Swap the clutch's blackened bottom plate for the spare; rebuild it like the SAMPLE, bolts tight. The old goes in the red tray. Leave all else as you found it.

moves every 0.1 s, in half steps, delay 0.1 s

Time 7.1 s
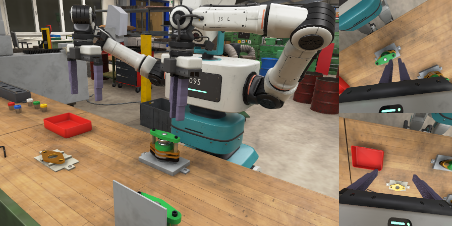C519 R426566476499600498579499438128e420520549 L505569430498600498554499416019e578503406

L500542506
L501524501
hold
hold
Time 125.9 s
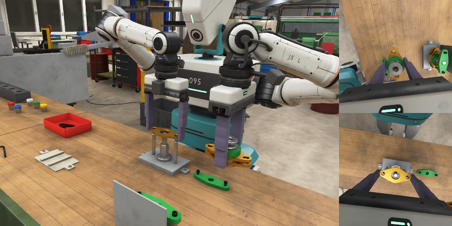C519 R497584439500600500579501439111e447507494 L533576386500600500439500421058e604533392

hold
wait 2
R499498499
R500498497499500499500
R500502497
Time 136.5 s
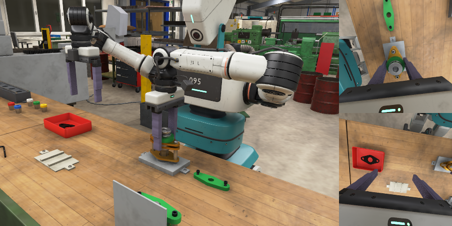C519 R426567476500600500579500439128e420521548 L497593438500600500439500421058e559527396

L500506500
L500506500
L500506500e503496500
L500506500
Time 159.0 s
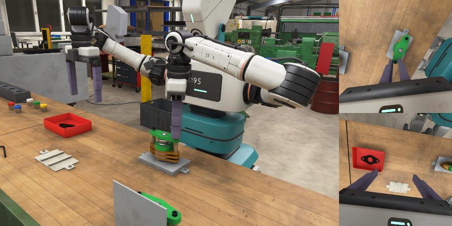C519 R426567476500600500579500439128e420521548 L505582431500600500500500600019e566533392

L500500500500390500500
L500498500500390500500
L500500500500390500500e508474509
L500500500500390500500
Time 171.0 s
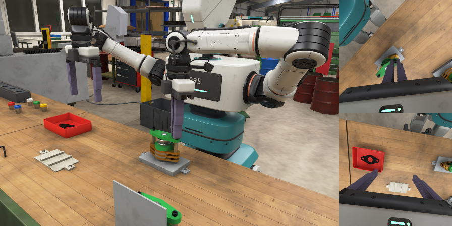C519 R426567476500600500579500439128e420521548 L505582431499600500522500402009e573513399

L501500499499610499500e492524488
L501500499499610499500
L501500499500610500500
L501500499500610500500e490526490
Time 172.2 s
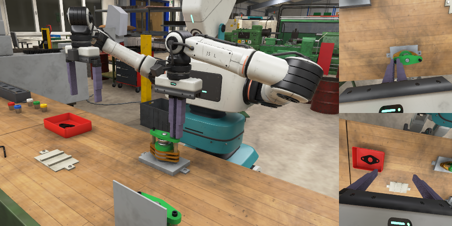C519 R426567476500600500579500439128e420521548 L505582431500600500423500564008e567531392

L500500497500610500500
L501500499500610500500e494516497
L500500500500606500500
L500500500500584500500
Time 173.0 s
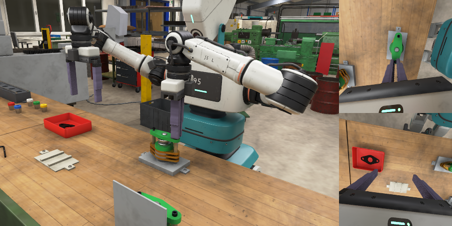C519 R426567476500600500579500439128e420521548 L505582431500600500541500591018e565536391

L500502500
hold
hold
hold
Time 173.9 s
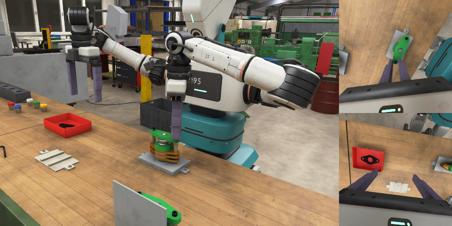C519 R426566476500600500579500439128e420521548 L505582431500600500501500600019e566534391

L500500500500390500500
L500498500500390500500e510472507
L500498500500390500500
L500500500500390500500
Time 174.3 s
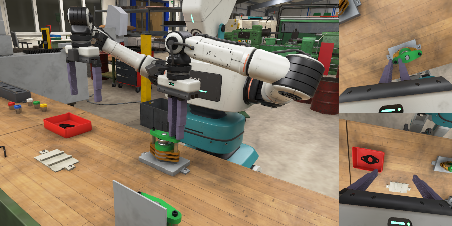C519 R426567476500600500579500439128e420521548 L505582431500600500427500568019e568528393

L500502500500390500500e510472510
L500500500500390500500
L500498500500390500500
L500500500500390500500e508472512
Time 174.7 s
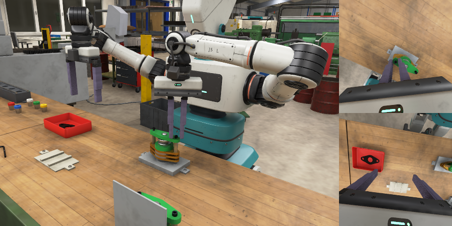C519 R426567476500600500579500439128e420521548 L505582431500600500400500492019e570523394

L500500500500390500500
L500500500500390500500e508468514
L500500500500392500500
L500500500500392500500
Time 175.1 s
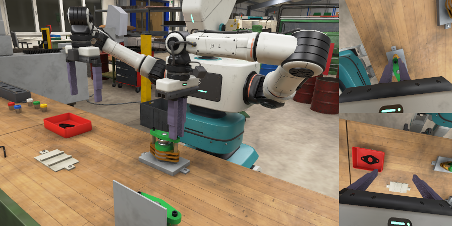C519 R426566476500600500579500439128e420521548 L505582431500600500438500421019e572517397

L500500500500390500500e507470519
L500500500500390500500
L500498500500390500500e507468521
L500500500500390500500
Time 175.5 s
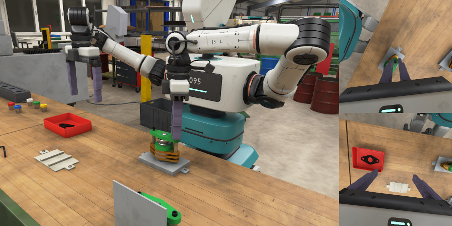C519 R426567476500600500579500439128e420521548 L505582431500600500516500401019e574510401

L500500500500390500500e505466526
L501500501500390500500
L500498500500390500500e506466530
L500500500500390500500
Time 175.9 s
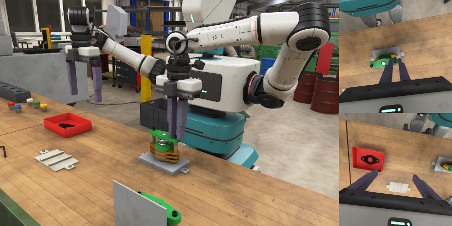C519 R426567476500600500579500439128e420521548 L505582431500600500584500445019e575503406

L500500500500390500500
L500500500500392500500
L500500500499392501500e502478523
L500500500499394501500
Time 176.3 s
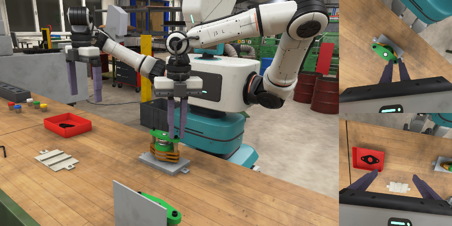C519 R426566476500600500579500439128e420521548 L505582431500600500597500524019e576497412

L500500500500416500500
L500498500500444500481
L500500500500468500500
L500500500500484500500
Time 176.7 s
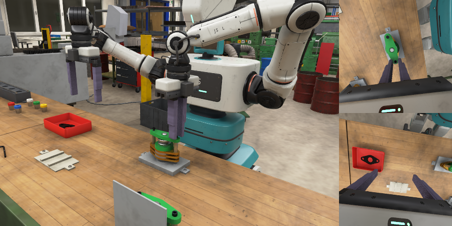C519 R426567476500600500579500439128e420521548 L505582431500600500570500572018e576493417

hold
hold
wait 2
L500500500500546500500e502512484
L500500500500592500500
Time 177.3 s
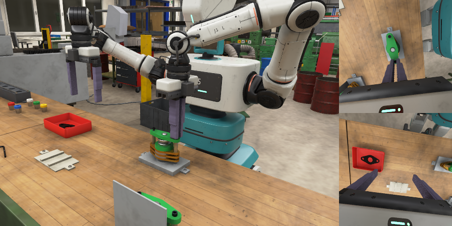C519 R426567476500600500579500439128e420521548 L505582431500600500567500575009e576492418

L500500500500608500500e501532460
L500500500501608499500
L500500500501610499500e498534466
L500500500501610499500
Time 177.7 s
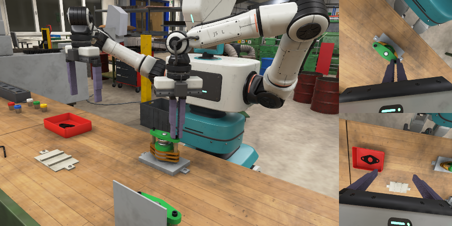C519 R426566476500600500579500439128e420521548 L505582431500600499600500509009e575499410

L500500500500610500500e498534472
L501500501500610500500
L501500501501610499500e494532476
L503500500501608499500
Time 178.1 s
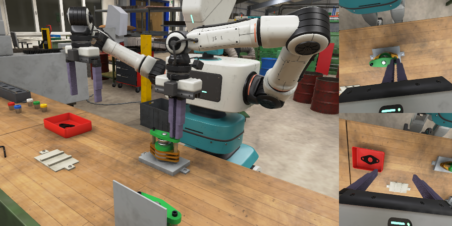C519 R426567476500600500579500439128e420521548 L505582431500600499574500433009e575506404

L503500500500608500500e495530480
L503500500500610500500
L501500499500610497500e491528484
L501500499500610497500
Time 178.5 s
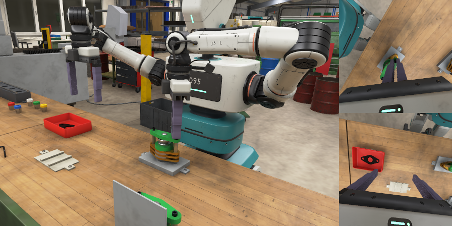C519 R426567476500600500579500439128e420521548 L505582431499600500501500400009e573513399

L501500499499610499500e492526486
L501500499500610500500
L501500499500610500500e495526489
L501500499500610500500
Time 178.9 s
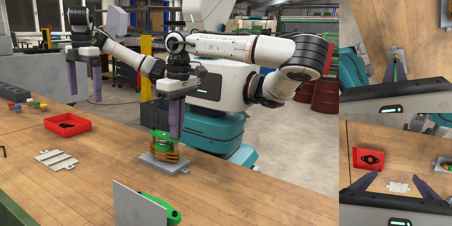C519 R426566476500600500579500439128e420521548 L505582432500600500427500432009e571520396

L501500499500610500500
L500500497500610500500e492522491
L500500497500610500500
L500500497499608501500
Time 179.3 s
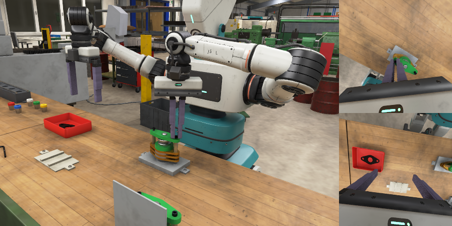C519 R426566476500600500579500439128e420521548 L505582432500600501400500508009e569526393

L500500497499608501500e492524494
L500500497499610501500
L500500497500610500500e497504500
L500500497499610499500e499496501
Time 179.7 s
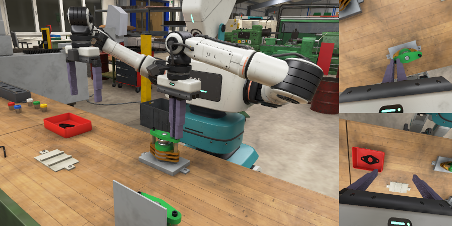C519 R426567477500600500579500439128e420521548 L505582432500600500438500578009e567531392

L499500499499610501500e496508498
L499500499500606500500
L499500499500584500500e493514498
L499500499500558500510
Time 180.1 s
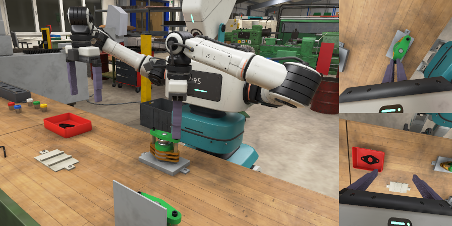C519 R426566476500600500579500439128e420521548 L506582431500600500515500599009e566533391

L499500499500532500500
L500500500500516500500
hold
hold
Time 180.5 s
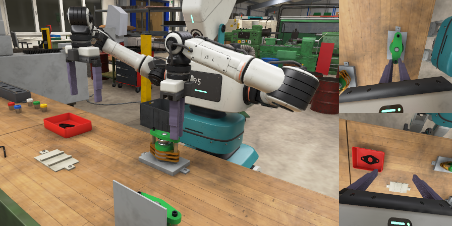C519 R426566476500600500579500439128e420521548 L505582431500600500543500590019e566535391

hold
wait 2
L500500500499454501500
L500500500499408501500e508480503
L500500500500390500500
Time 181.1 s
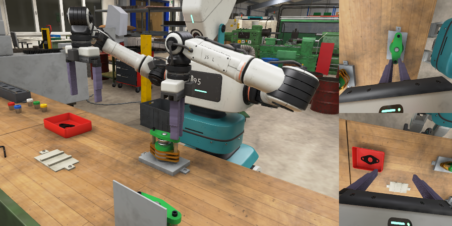C519 R426567476500600500579500439128e420521548 L505582431500600500531500595019e566534391

L499500499500390500500e511472506
L500500500500390500500
L500500500500390500500
L500500500500390500500e510474507
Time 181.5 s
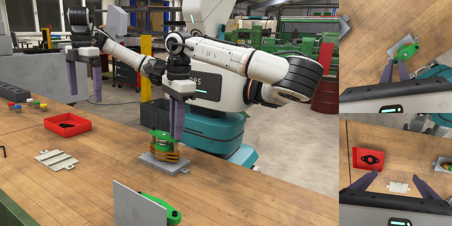C519 R426567476500600500579500439128e420521548 L505582431500600500451500587019e568529393

L500500500500390500500
L500498500499390501500e511470509
L500500500500390500500
L500500500500390500500e511472512
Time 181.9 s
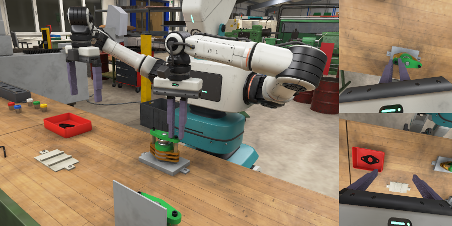C519 R426566476500600500579500439128e420521548 L505582431500600500403500523019e570523394

L500500500500390500500
L500498500500390500500e510470513
L500500500500390500500
L500500500499390501500e508470517
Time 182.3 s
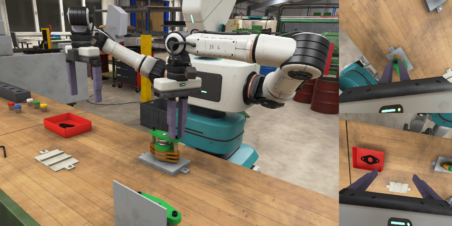C519 R426566476500600500579500439128e420521548 L505582431500600500417500444019e572517397

L500500500500390500500
L500500500500390500500e508468520
L500500500500390500500
L500500500500390500500e507466521
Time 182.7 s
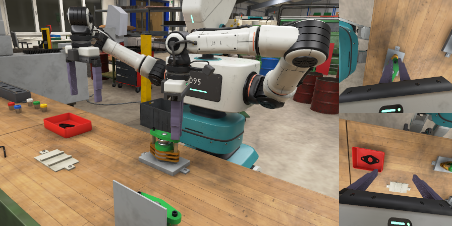C519 R426567476500600500579500439128e420521548 L505582431500600500486500401019e574510401

L500500500500390500500
L500500500500390500500e506466527
L500500500500390500500
L500498500499390501500
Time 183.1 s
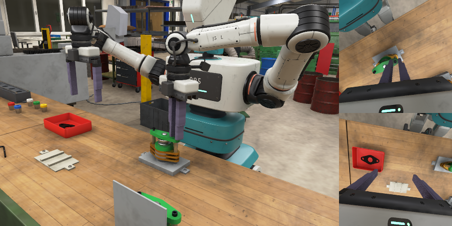C519 R426567476500600500579500439128e420521548 L505582431500600500563500423019e575503406

L500498500499390501500e505464534
L501500501500390500500
L500500500501390501500e501480521
L500500500501390501500e501498504
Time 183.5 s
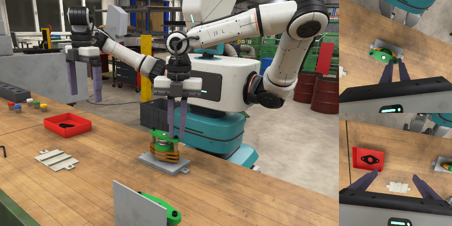C519 R426566476500600500579500439128e420521548 L506582431500600499600500495019e576496413

L500500500500396500500
L500500500500418500500
L499500501500442500481
L500500500500468500500
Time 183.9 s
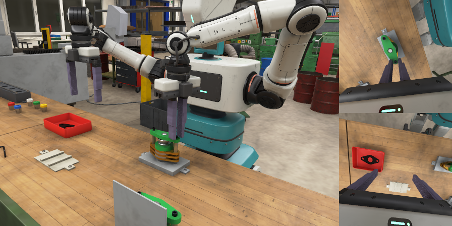C519 R426567476500600500579500439128e420521548 L505582431500600500577500564019e576494416

L500500500500484500500
hold
hold
hold
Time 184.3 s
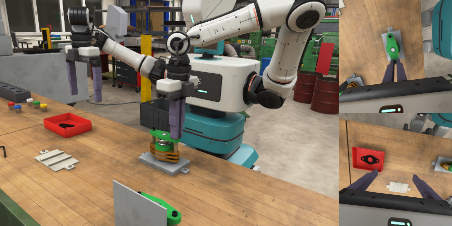C519 R426566476500600500579500439128e420521548 L505582431500600500565500576009e576492418

hold
L500500500500546500500
L500500500500592500500
L500500500500608500500e500534459
L500500500500610500500
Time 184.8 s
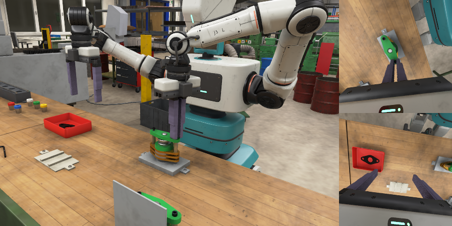C519 R426567476500600500579500439128e420521548 L505582431500600499587500549009e576496413

L500500500501610499500e497534467
L500500500501610499500
L500500500500610500500e496532473
L500500500500610500500
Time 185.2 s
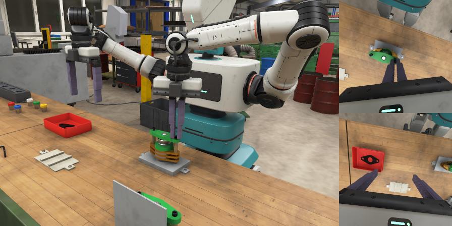C519 R426567476500600500579500439128e420521548 L505582431500600500595500469009e575503406

L501500501500610500500
L503500500501608499500e495530480
L503500500501608499500
L501500499499610499500
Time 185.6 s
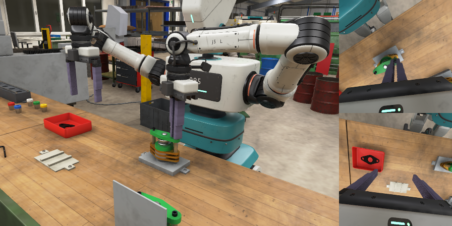C519 R426567476500600500579500439128e420521548 L505582431500600500542500409009e574510401

L501500499499610499500e491528484
L501500499500610500500
L501500499500610500500e493526487
L501500499499610499500
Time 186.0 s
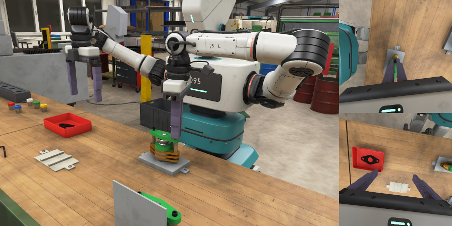C519 R426566476500600500579500439128e420521548 L505582431500600500462500408009e572517397

L501500499499610499500e490524490
L501500499500610500500
L501500499500610500500
L501500499500610500500e492522494
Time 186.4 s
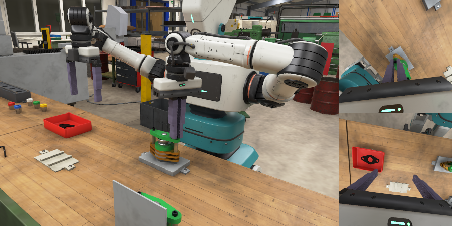C519 R426567476500600500579500439128e420521548 L505582432500600500406500466009e570523394

L500500497499610499500
L500500497499610499500
L500500497500608500500e492522494
L500500497500608500500
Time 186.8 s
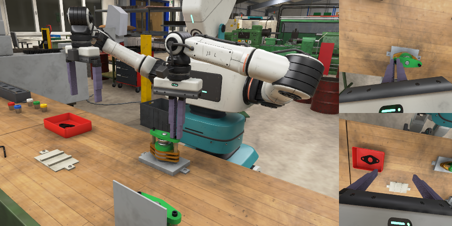C519 R426567477500600500579500439128e420521548 L505582432500600500411500546009e568529393

L500500497500610500500e496508498
L500500497500610500500e499498501
L500500500500610500500
L501500499500606500500e494516497
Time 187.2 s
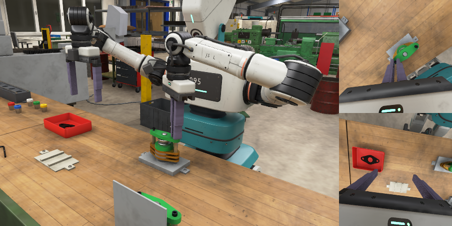C519 R426566476500600500579500439128e420521548 L505582431500600500473500596009e567531392

L501500499500584500500
L500500500500558500510
L499500499500534500500
L499500499500518500500
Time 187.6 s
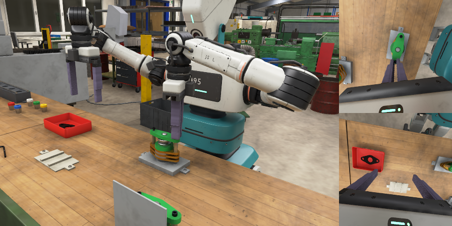C519 R426567476500600500579500439128e420521548 L506582431500600500535500594009e566535391

hold
L500500500
hold
hold
hold
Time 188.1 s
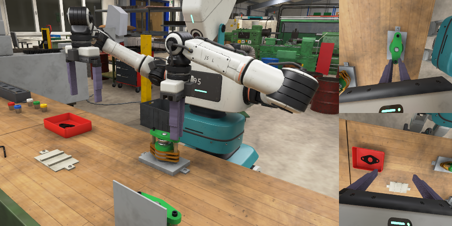C519 R426567476500600500579500439128e420521548 L505582431500600500543500591019e566535391

hold
L499486501
L496472504500498500500
L484474512500490500500
L473486521500482500500e471476516
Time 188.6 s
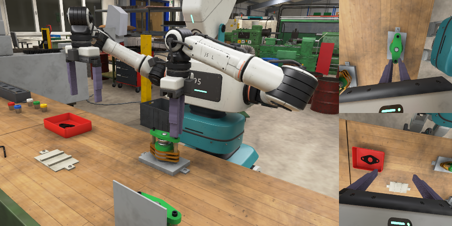C519 R426567476500600500579500439128e420521548 L505579432500600500542500591019e565534392

L461496532500474500500
L455498537500470500500
L451500538500470500500
L452500537499472501500
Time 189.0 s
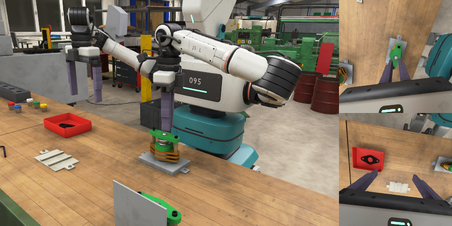C519 R426567476500600500579500439128e420521548 L497578438500600500525500597019e556530396

L462504530499476501500
L473510521501482501500
L486516511501490501500
L494520503500490500500e499498501
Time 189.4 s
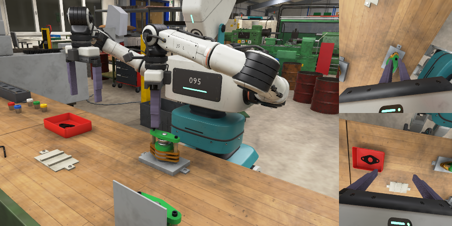C519 R426567476500600500579500439128e420521548 L489578444500600500507500600019e548528401

L499514501500456500500
L500504500499416501500
L500500500499398501500
L500500500501394501500e511472506
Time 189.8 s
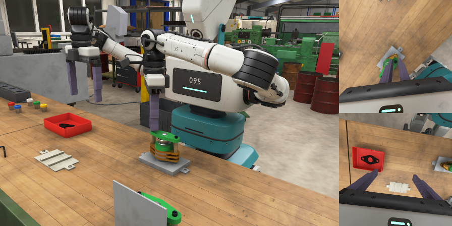C519 R426567476500600500579500439128e420521548 L488581445500600499473501596019e548526402

L500500500501394501500
L500498500500394500500
L500500500500394500500e508472512
L500500500500394500500
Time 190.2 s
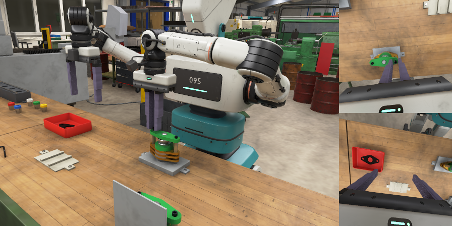C519 R426567476500600500579500439128e420521548 L488581445500600500412500548019e550521403

L501500499500394500500e510470513
L500500500500394500500
L500500500500394500500e509468516
L500500500500394500500
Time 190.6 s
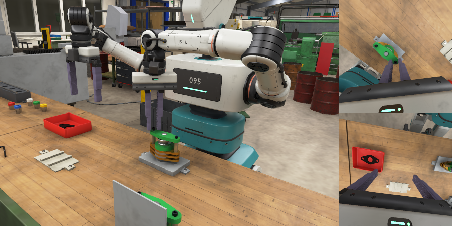C519 R426566476500600500579500439128e420521548 L488581445500600500404500471019e552515406

L500498500500394500500e509468519
L501500501500394500500
L500500500500394500500e509466524
L500500500500394500500
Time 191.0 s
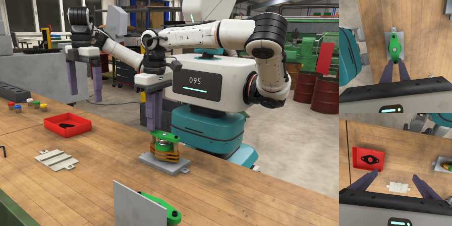C519 R426567476500600500579500439128e420521548 L488581445500600500454500411019e554508409

L500498500500394500500e509468527
L500500500500394500500
L500500500500394500500e508466531
L500500500500394500500
